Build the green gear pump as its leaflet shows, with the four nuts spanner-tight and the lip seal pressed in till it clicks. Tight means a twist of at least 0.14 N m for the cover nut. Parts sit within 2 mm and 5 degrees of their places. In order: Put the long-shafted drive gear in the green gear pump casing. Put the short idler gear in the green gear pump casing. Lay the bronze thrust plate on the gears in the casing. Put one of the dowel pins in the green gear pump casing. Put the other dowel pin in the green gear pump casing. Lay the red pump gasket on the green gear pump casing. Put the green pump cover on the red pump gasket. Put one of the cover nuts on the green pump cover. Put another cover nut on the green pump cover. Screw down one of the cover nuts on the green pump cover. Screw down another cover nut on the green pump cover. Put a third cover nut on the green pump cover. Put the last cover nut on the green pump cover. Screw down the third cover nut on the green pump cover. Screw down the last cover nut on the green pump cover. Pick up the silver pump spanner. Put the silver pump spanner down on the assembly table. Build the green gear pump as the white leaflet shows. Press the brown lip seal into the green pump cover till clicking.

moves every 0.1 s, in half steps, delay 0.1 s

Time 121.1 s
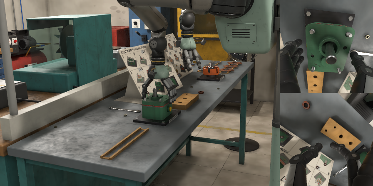C514 R558583705500600499524499403017t500481645i523602629m500516647r477602630e627493722 L518605633499600499409500541114t500568645i523436647m500436647r477436647e493493576

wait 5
L500490497
L500458497501500502500
L502436496
L502454496
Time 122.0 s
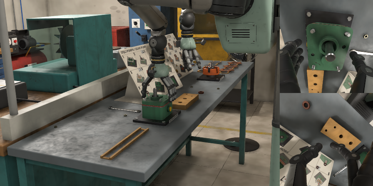C514 R558583705500600499524499403017t500481645i523602629m500516647r477602630e627493722 L518603633499600499409499541114t500567645i523436647m500435647r477435646e493491576

hold
hold
hold
hold
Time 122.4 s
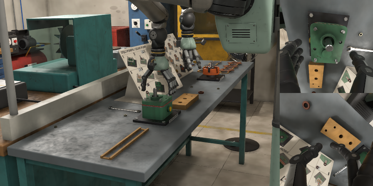C514 R558583705500600499524499403017t500481645i523602629m500516647r477602630e627493722 L518596633498600499409499541114t500567645i523436647m500435647r477435646e493488574

hold
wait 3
Li500497499m500499500r500497500
Lt500503501i500487497m500497500r500487497
Lt500506501i500473490m500494500r500478493
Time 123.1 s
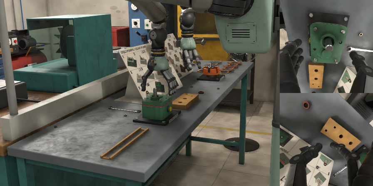C514 R558583705500600499524499403017t500481645i523602629m500516647r477602630e627493722 L518596633498600499409499541114t500567645i523435647m500435647r477434646e493488574

Lt500507501i500473488m500493500r500472487
Lt500505500i500476486m500494500r500479489
Lm500497500r500488492
Lr500492494
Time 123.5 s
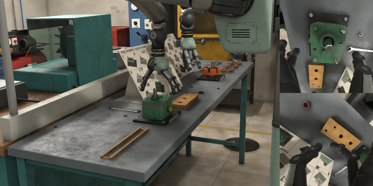C514 R558583705500600499524499403017t500481645i523602629m500516647r477602630e627493722 L518596633498600499409499541126t500574645i523405635m500427647r477405635e493488574

Li500497498
Lm500501500
L497478497500504500500t500497500m500504500
L490446498500510500500t500493500m500507500
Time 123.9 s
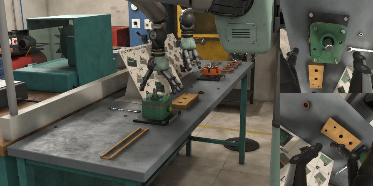C514 R558583705500600499524499403017t500481645i523602629m500516647r477602630e627493722 L518596633498600499409499541126t500575645i523397629m500426647r477399631e493488574

L474440503500526500500t500490500m500509500
L452458508500550500500t500490500m500510500
L436482511499564498500t500491499m500510499e506470495
L433498513499570498500t500493499m500511499
